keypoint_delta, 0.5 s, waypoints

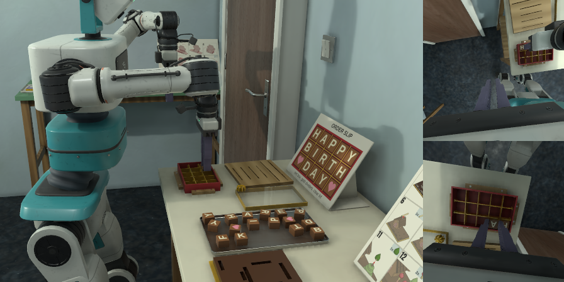R -9 525 1283, 0 100 0, -20 0 98, 27. L -142 344 1455, 0 100 0, 20 0 -98, 14. Base. Camera 562, 0 33 95, 100 -2 0

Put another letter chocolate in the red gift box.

R500491500503500493499500505 L500500499500500501501500501 B500500500
